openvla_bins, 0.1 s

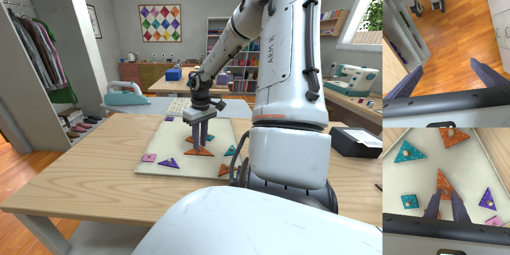R 34 71 627, 0 87 50, -78 31 -54, 27. L -459 99 -60, 0 87 50, -37 46 -80, 128. Base. Head -68 30. Camera 418, 0 -87 -50

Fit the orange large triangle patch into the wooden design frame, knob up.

127 132 130 128 128 128 16 128 128 128 128 128 128 255 128 128 128 128 128
